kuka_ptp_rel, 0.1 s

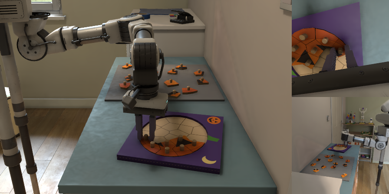R joints 12 99 91 92 81 88 16, 530 -465 812, 0 0 -100, -87 49 0, 22. Torso joints 506. Base. Camera 342 -1174 1229, 24 89 -38, 96 -26 -1

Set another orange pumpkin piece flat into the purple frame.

PTP_REL {A1 -0.60, A2 0.28, A3 -1.14, A4 0.13, A5 -0.33, A6 1.10, A7 -0.23}
